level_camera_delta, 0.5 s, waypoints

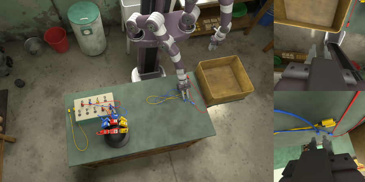R 390 1403 577, 24 70 -67, 95 -1 32, 24. L 578 1196 895, -2 100 0, -98 -2 -19, 26. Base. Camera 1446, 1 91 41, 100 -1 0

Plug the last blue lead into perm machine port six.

R502506488501501500500 L500500500500500500500 B500500500
